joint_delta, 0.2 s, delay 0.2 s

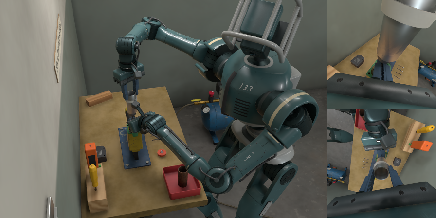R joints 112 53 -92 105 -73 102 -52, 428 -241 363, -1 0 -100, 97 26 -1, 39. L joints 54 0 -67 87 61 -47 -11, 430 -245 228, 12 -86 -49, -99 -14 1, 3. Torso joints 416. Base. Camera 808 826 1147, -35 -71 -61, -89 45 -1

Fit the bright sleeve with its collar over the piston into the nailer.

R483507494514484482502462 L500500500500500500500497 B500500500
